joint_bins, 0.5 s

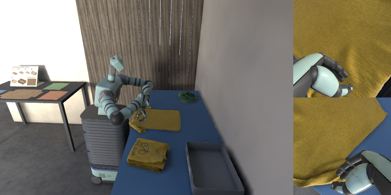R joints 62 79 -42 133 132 -117 108, 355 -234 91, -62 1 -78, 78 -2 -62, 14, tips 13 26 104, 18 52 105, 3 52 106. L joints 83 33 -60 113 131 -129 135, 359 7 72, -66 7 -75, -75 7 66, 14, tips 13 -26 104, 17 -52 105, 4 -53 106. Torso joints 166. Base. Camera 550 -1417 848, -10 90 -42, 100 10 -2

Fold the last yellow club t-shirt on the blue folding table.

110 134 148 118 97 141 99 46 128 128 128 128 128 128 128 128 128 120 111 130 103 99 126 111 46 128 128 128 128 128 128 128 128 128 128 128 128 128
